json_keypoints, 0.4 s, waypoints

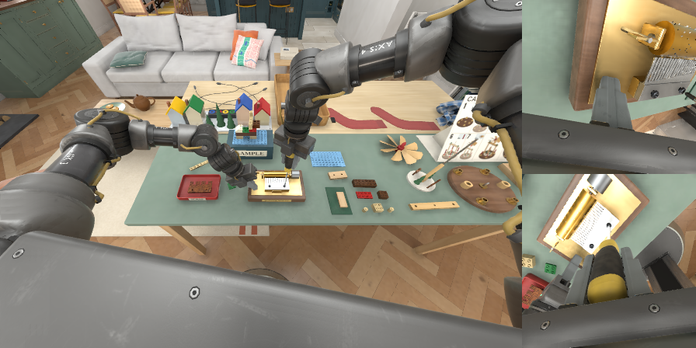R 502 -17 219, 0 0 -100, -46 -89 0, 29. L 486 105 54, 8 -47 -88, 15 -86 48, 0. Base. Head 10 54. Camera 120 13 668, 57 10 -81, 17 -98 0
{"right": {"points": [501.1, -16.2, 339.1, 512.8, 5.1, 219.1, 490.3, -38.2, 219.1]}, "left": {"points": [475.7, 161.3, 159.4, 487.1, 96.1, 58.8, 484.1, 113.4, 49.2]}, "base": [0.0, 0.0, 0.000], "head": [0.175, 0.950]}

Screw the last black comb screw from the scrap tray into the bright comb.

{"right": {"points": [502.2, -15.5, 330.9, 509.4, -8.5, 210.9, 496.0, -23.5, 210.9]}, "left": {"points": [476.1, 160.2, 154.3, 487.5, 95.0, 53.7, 484.4, 112.7, 44.0]}, "head": [0.172, 0.949]}
